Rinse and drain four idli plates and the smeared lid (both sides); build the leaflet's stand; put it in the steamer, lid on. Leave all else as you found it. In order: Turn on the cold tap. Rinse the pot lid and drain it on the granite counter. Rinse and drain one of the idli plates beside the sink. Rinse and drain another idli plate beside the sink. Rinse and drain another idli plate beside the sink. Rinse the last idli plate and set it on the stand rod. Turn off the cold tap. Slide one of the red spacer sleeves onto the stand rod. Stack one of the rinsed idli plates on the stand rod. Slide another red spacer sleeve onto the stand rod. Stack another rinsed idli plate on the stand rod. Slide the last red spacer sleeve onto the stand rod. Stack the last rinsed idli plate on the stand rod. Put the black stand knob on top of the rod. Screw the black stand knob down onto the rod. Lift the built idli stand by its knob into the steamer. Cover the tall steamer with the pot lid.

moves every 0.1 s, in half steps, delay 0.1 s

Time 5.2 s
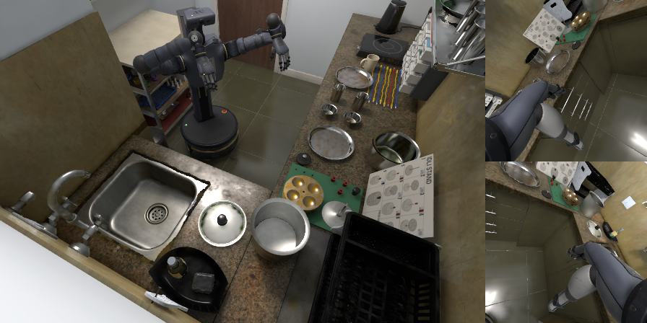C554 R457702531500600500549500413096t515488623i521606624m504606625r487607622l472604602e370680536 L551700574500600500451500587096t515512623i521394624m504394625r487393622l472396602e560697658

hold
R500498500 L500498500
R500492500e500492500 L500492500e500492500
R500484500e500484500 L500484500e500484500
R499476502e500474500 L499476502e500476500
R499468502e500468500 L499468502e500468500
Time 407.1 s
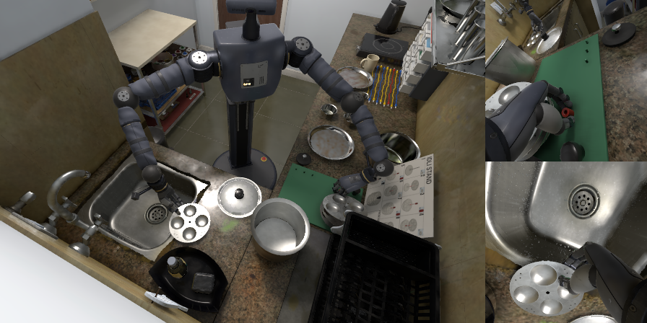C554 R431749360566553447459585533005t515536624i521556626m504556626r487560621l472557609e387655438 L619746390500600500600500510017t515469624i523437625m506436625r490460566l478460560e622673459

Rt500503501i500495500m500495500l501495500 Lt504468486i498515494m499515493
Rl500497500 Lt501480493i499508498m499512495r500500497
Rt502516493i499491496m501496497r501499500l500496500 Lt500485494i499505498r500500497l501500498
Rt504533483i498483491m501492495r501497499 Lt499487495i499505499l501500498
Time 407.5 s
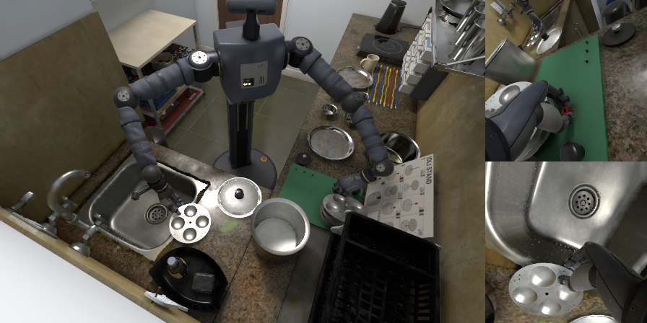C554 R431749360566553447459585533001t515537625i522553626m504552626r487560621l472553609e387655438 L619746390500600500600500510008t517463623i523441624m505436625r490460563l479460556e622673459

Rt507543473i498477487m501489493r501495498 Lt499489496i500503499m501508497r500500497l500500498
R498500500t506540475i498479488l501498500 Lt498491497r500500497l500500498
Ri497477488m501487492l501497499 Lt498493498i500502500m501506498l500500498
Rt506538477m501486492l502497499 Lt497494498i500501500m500506498r500499497l500499498
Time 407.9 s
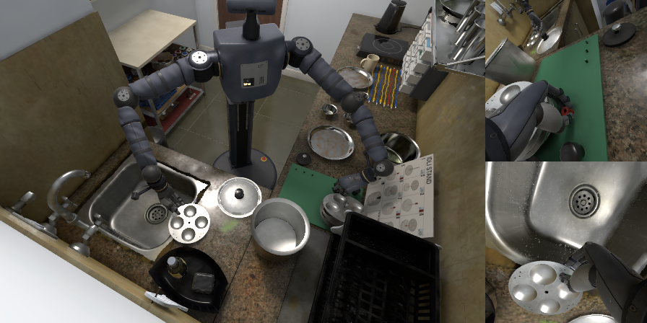C554 R431749360567552447459585533000t515541623i520553625m504553625r488557620l471551610e387655438 L619746390500600500600500510010t516464623i523442624m507436625r490460559l479460554e622673459

Rl503497499 Lt498494498i500499500m500505498l500499498
Lt498496498m500504498
Lt499497499i500498500r500499499l500499499
L500490498i500499500m499506497l500499499
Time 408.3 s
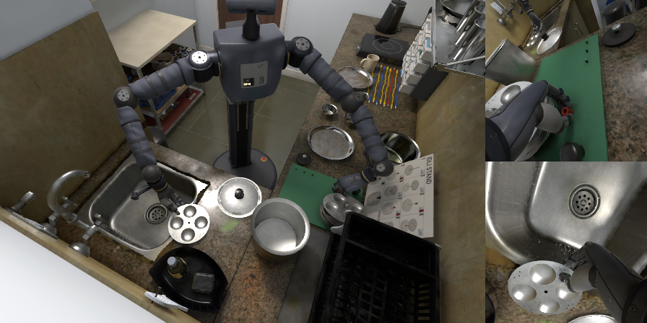C554 R431749360567552447459585532000t516541623i522552625m508552625r488557620l472550610e387655438 L619746390500600500600500510012t515465623i523440624m507436625r490459557l478459552e622673459

Rm497486492l503497499 L500472498t500493498i499502500m499507498r500498499
R500494500498500494500 L502452502500498500500t500492498
R498482502489500483500l504497498 L507436508502492500500t500494498i500501500m500505498
R496472504480500473500m503487493l505497498 L511422511504486502500t500493497i500501499m500507497
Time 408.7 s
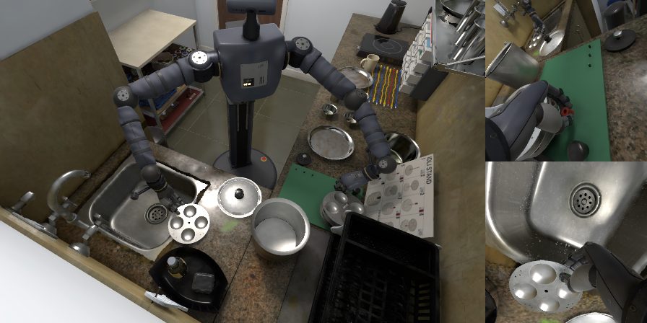C554 R431747360570546445464589529000t516541623i522552625m501552625r488556619l472549609e385655440 L620737390501600500599499512011t515465623i523441624m506436625r490458556l478458551e627669463

R496466506476500470500 L517404513504478502500t500493498m500506497e543452537
R494466504476500472500t505537477l503501500 L514398501504472502500t499493498i500502500m500507498e534450532
R492466505476500472500 L507400481504468502500t499490498i500503500m500508498e519456515
R492466505476500470500t504537477m500487492l500503501 L493418454502464502500t500489497e501466492
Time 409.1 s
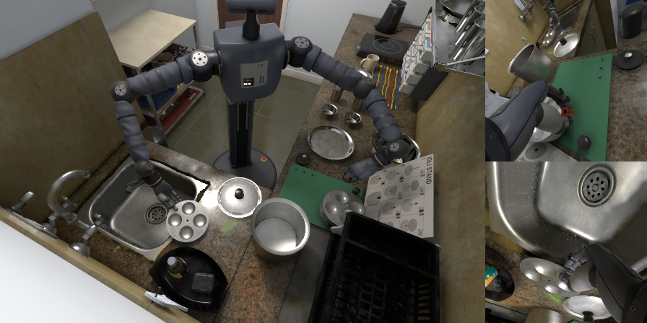C554 R430739361577521439484598513000t517541623i522552625m505552625r488555619l475547608e382654447 L622717390499600503595500531011t515465623i523442624m506437625r490458556l478458551e634659469

R490466505476500470500 L479438429502464502500t500490497m500508497e482470467
R490472503480500477500 L466458412500464500500t499494498i499500500m500506498
R496486500489500489500 L459476403496464498500t499497499i500499500m500505498
L457496407496466498500t499498499m500504498
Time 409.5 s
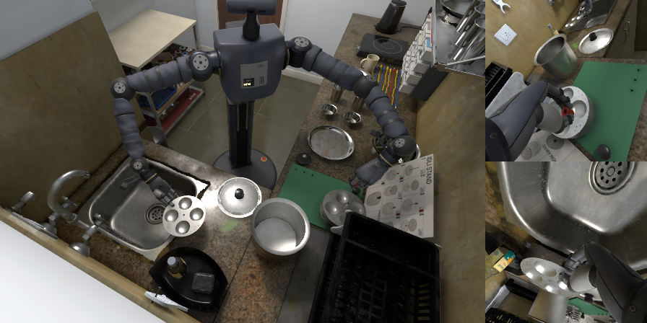C554 R429733362578501438499600500000t517541623i522552625m506551625r488555619l474550609e380654451 L616707373498600503583500555011t515465624i523442624m507436625r490458556l478458551e628655459

R502498500 L460518415496468496500i500499500r500500501l501500501
L470532438496476494500t499498500i500498501m500503499r500500502l501501502
L486538471496488496500i500499501m500504499
L498530496t500494499i500501500m500505499
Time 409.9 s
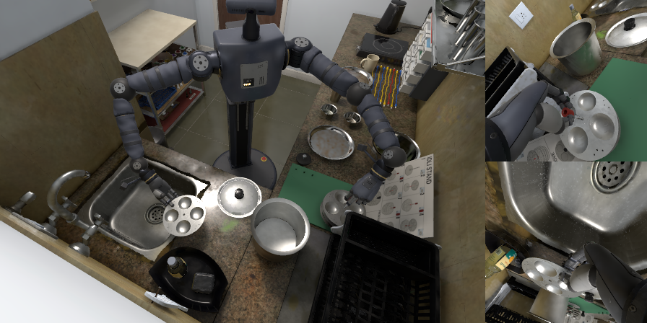C554 R429733361578500438500600500000t517541623i522552625m506551625r488555619l474550609e380654451 L609712360500600501573500569014t514467624i523440625m507437625r490458558l479459553e620657451

L502516504t500496499i500501500m500503499
L502504502t500497499i500499500
R500500500500500498500 L500500500500500500500t500498499r500501501l500500501
R500500500 Lt500499500m499502499r500501502l500501502
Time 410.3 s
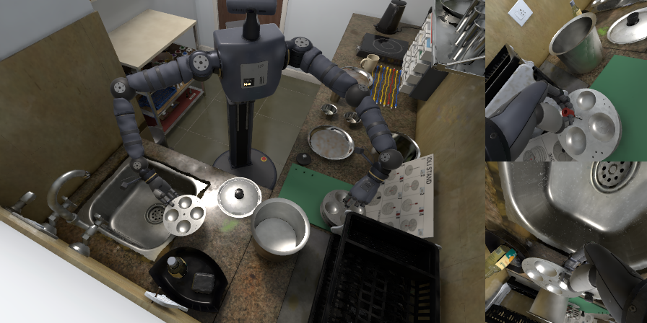C554 R429733362578500438500600500000t517541623i522552625m506551625r488555619l474550609e380654451 L610714360500600500573500569013t515467624i523440625m507437625r490458558l479459553e620658452

Rm499488493l499499499 Lt500499500r500501503
Lt500499500i500499500l501501502
L502500502r500501502l501500502
L502498504m500501500r500500502
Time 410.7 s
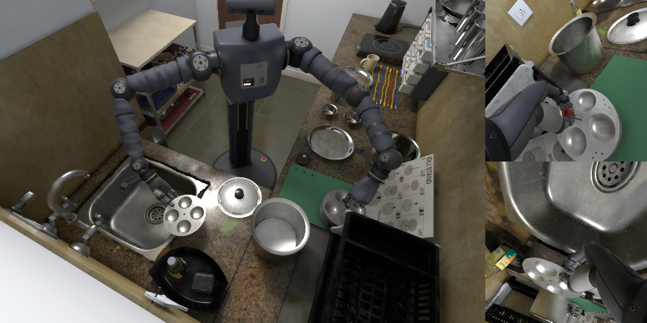C554 R429733362578500438500600500000t517541623i522552625m505551624r488555619l473549608e380655451 L610714360500600500573500569015t515468625i523439625m506437625r490459561l479460556e620658452

R500498500 Lr500500502l500500502
Lt500499500
hold
Lr500500501
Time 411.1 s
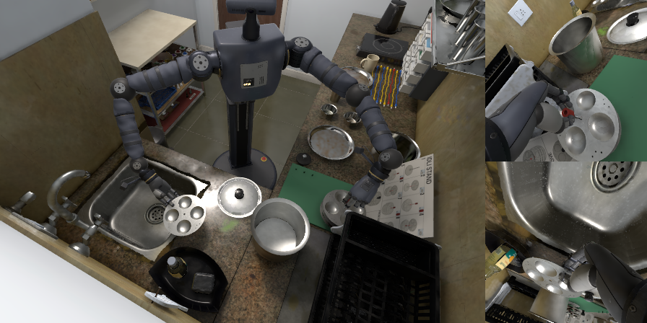C554 R429733362578500438500600500000t517541623i522552625m505551624r488555619l473549608e380654451 L610714360500600500573500569015t515468625i523438625m506437625r490459563l479460558e621658452

R508496501
R541480509500500496500 L500504504l500500501
R580462518497498490500 L503506508
R600452523497496488500 L505510508
